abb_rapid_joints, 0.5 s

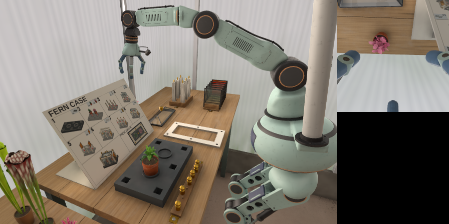R joints -4 46 36 -1 82 -58, 672 42 275, 11 1 -99, 48 88 6, 100, tips 0 -58 147, 50 29 147, -50 29 147. Torso joints 250. Base. Camera 99 879 504, 37 -83 -42, -92 -40 -2
MoveAbsJ [-3.6,46.5,35.8,-0.6,82.3,-57.7], vmax, fine, tool0;
g_MoveTo 99.9;
Set_thumb [0.0,-58.0,146.9];
Set_index [50.2,29.1,146.5];
Set_middle [-50.0,29.1,146.8];
Set_torso [250.1];
Set_base [0.0,0.0,0.0];

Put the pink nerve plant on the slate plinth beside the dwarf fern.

MoveAbsJ [-0.1,56.8,32.1,-0.4,74.8,-60.1], vmax, fine, tool0;
g_MoveTo 100.5;
Set_thumb [0.0,-58.2,146.9];
Set_index [50.5,29.2,146.5];
Set_middle [-50.9,29.0,146.4];
Set_base [-0.1,0.0,0.0];
